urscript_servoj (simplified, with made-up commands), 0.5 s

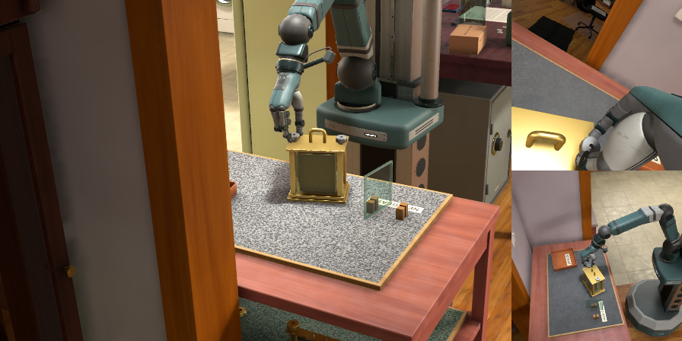R joints -16 18 86 43 20, 632 188 163, -9 19 -98, 100 0 -9, 9, tips 17 29 124, 16 62 125, 6 44 71. Torso joints 479. Base. Camera 2008 1217 897, -69 -58 -43, -62 78 -5
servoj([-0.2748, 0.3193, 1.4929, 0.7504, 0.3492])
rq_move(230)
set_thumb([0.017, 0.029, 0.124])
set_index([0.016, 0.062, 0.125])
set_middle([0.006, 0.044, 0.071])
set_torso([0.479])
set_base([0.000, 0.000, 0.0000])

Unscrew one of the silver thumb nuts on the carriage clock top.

servoj([-0.3368, 0.3023, 1.5216, 0.6740, -0.6428])
rq_move(255)
set_thumb([0.015, 0.043, 0.120])
set_index([0.017, 0.048, 0.120])
set_middle([0.006, 0.044, 0.065])
set_base([0.000, 0.000, -0.0003])
